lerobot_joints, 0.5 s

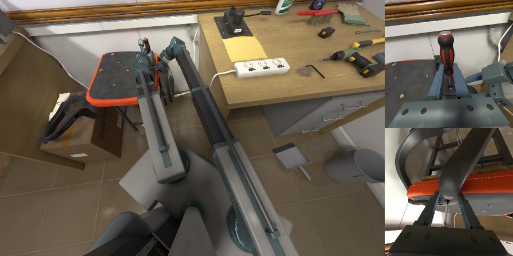R joints -55 233 238 36 -66 -65, 508 692 592, -20 64 -74, -94 -35 -4, 47. L joints 57 46 46 40 -26 138, 492 726 689, 73 60 -34, 64 -77 1, 20. Torso joints 281. Camera 12 39 1211, 36 27 -89, 59 -81 0
{"right_j1.pos": -54.5, "right_j2.pos": 233.0, "right_j3.pos": 238.1, "right_j4.pos": 35.9, "right_j5.pos": -66.4, "right_j6.pos": -64.5, "right_grip.pos": 59, "left_j1.pos": 56.9, "left_j2.pos": 45.7, "left_j3.pos": 45.8, "left_j4.pos": 39.8, "left_j5.pos": -25.8, "left_j6.pos": 137.6, "left_grip.pos": 25, "t1.pos": 280.5}

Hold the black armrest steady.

{"right_j1.pos": -54.5, "right_j2.pos": 232.4, "right_j3.pos": 237.5, "right_j4.pos": 35.7, "right_j5.pos": -65.8, "right_j6.pos": -63.5, "right_grip.pos": 47, "left_j1.pos": 52.5, "left_j2.pos": 43.0, "left_j3.pos": 43.1, "left_j4.pos": 10.3, "left_j5.pos": -19.9, "left_j6.pos": 169.4, "left_grip.pos": 0, "t1.pos": 280.5}
